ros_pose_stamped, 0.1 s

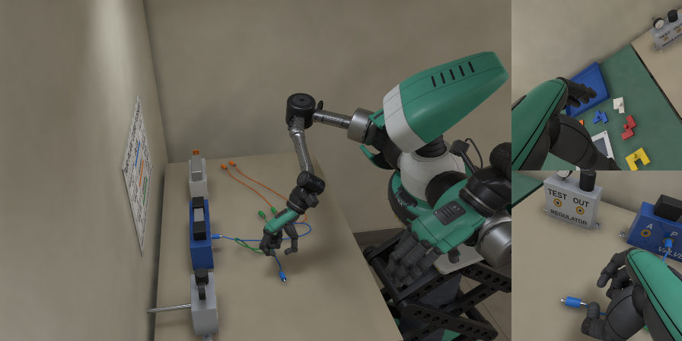R 496 0 56, 3 40 -91, 99 -12 -3, 12, tips 18 28 106, 18 66 108, 6 44 74, -10 40 66, -21 39 59. L 357 402 377, 0 0 -100, -100 0 0, 96, tips 15 12 123, 21 -106 124, 4 -106 125, -13 -107 122, -28 -104 102. Base. Camera 752 881 939, -18 -82 -54, -97 23 -3
right_pose: {position: {x: 0.4957, y: 0.0001, z: 0.0565}, orientation: {x: -0.735, y: -0.646, z: -0.146, w: 0.147}}
right_gripper: {position: 0.0121}
right_thumb: {thumb_x: 0.0178, thumb_y: 0.0279, thumb_z: 0.1063}
right_index: {index_x: 0.0175, index_y: 0.0663, index_z: 0.1079}
right_middle: {middle_x: 0.0064, middle_y: 0.0438, middle_z: 0.0741}
right_ring: {ring_x: -0.0102, ring_y: 0.0400, ring_z: 0.0658}
right_little: {little_x: -0.0211, little_y: 0.0389, little_z: 0.0594}
left_pose: {position: {x: 0.3566, y: 0.4016, z: 0.3773}, orientation: {x: 0.707, y: -0.707, z: 0.000, w: 0.000}}
left_gripper: {position: 0.0960}
left_thumb: {thumb_x: 0.0150, thumb_y: 0.0120, thumb_z: 0.1231}
left_index: {index_x: 0.0211, index_y: -0.1057, index_z: 0.1242}
left_middle: {middle_x: 0.0040, middle_y: -0.1062, middle_z: 0.1253}
left_ring: {ring_x: -0.0126, ring_y: -0.1069, ring_z: 0.1215}
left_little: {little_x: -0.0282, little_y: -0.1044, little_z: 0.1022}
base: {forward: 0.0000, left: 0.0000, turn_left: 0.000}

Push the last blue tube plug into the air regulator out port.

right_pose: {position: {x: 0.4939, y: 0.0066, z: 0.0418}, orientation: {x: -0.693, y: -0.689, z: -0.147, w: 0.156}}
right_gripper: {position: 0.0120}
right_thumb: {thumb_x: 0.0178, thumb_y: 0.0277, thumb_z: 0.1063}
right_middle: {middle_x: 0.0064, middle_y: 0.0439, middle_z: 0.0735}
right_ring: {ring_x: -0.0102, ring_y: 0.0399, ring_z: 0.0658}
right_little: {little_x: -0.0215, little_y: 0.0388, little_z: 0.0594}
left_pose: {position: {x: 0.3567, y: 0.4017, z: 0.3774}, orientation: {x: 0.707, y: -0.707, z: 0.000, w: 0.000}}
base: {forward: 0.0001, left: 0.0000, turn_left: 0.000}
